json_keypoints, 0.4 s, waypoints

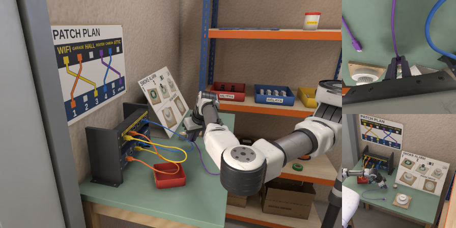R 697 -127 947, 30 -32 -90, 71 71 -1, 12. Camera 476 733 1407, 32 -87 -37, -94 -35 0
{"arm": {"points": [660.1, -89.6, 1055.3, 685.1, -138.9, 947.6, 708.1, -115.9, 947.3]}}

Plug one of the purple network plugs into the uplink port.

{"arm": {"points": [692.8, -88.6, 1085.7, 739.9, -115.5, 978.1, 746.5, -96.3, 978.1]}}
